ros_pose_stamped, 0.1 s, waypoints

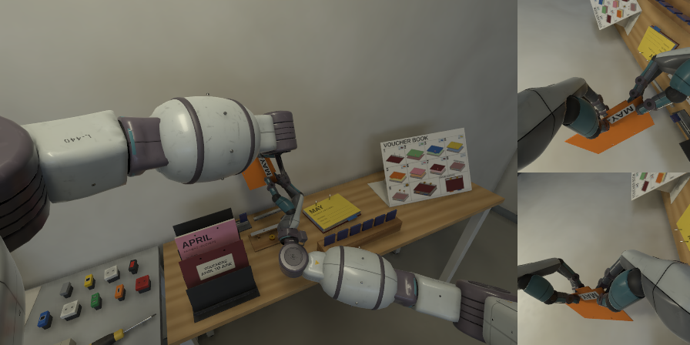R 764 -236 361, 80 24 56, 36 -93 -11, 0, tips 22 46 154, 34 66 155, 9 66 155. L 804 -230 447, 78 28 -56, -29 95 8, 0, tips 21 -49 153, 34 -65 154, 7 -66 154. Base. Camera 187 51 822, 77 -32 -55, -45 -89 -10
right_pose: {position: {x: 0.7639, y: -0.2358, z: 0.3610}, orientation: {x: -0.470, y: -0.038, z: -0.862, w: 0.186}}
right_gripper: {position: 0.0000}
right_thumb: {thumb_x: 0.0218, thumb_y: 0.0458, thumb_z: 0.1538}
right_index: {index_x: 0.0343, index_y: 0.0659, index_z: 0.1555}
right_middle: {middle_x: 0.0091, middle_y: 0.0658, middle_z: 0.1548}
left_pose: {position: {x: 0.8044, y: -0.2302, z: 0.4466}, orientation: {x: -0.110, y: 0.877, z: 0.104, w: 0.456}}
left_gripper: {position: 0.0000}
left_thumb: {thumb_x: 0.0207, thumb_y: -0.0493, thumb_z: 0.1528}
left_index: {index_x: 0.0342, index_y: -0.0652, index_z: 0.1541}
left_middle: {middle_x: 0.0067, middle_y: -0.0655, middle_z: 0.1539}
base: {forward: 0.0000, left: 0.0000, turn_left: 0.000}

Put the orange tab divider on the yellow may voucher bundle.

right_pose: {position: {x: 0.7639, y: -0.2358, z: 0.3610}, orientation: {x: -0.471, y: -0.038, z: -0.862, w: 0.186}}
right_thumb: {thumb_x: 0.0242, thumb_y: 0.0712, thumb_z: 0.1431}
right_index: {index_x: 0.0307, index_y: 0.0520, index_z: 0.1493}
right_middle: {middle_x: 0.0080, middle_y: 0.0556, middle_z: 0.1486}
left_pose: {position: {x: 0.8044, y: -0.2302, z: 0.4466}, orientation: {x: -0.112, y: 0.877, z: 0.104, w: 0.454}}
left_gripper: {position: 0.0004}
left_thumb: {thumb_x: 0.0227, thumb_y: -0.0709, thumb_z: 0.1442}
left_index: {index_x: 0.0313, index_y: -0.0540, index_z: 0.1495}
left_middle: {middle_x: 0.0074, middle_y: -0.0551, middle_z: 0.1481}
base: {forward: 0.0002, left: -0.0002, turn_left: -0.001}
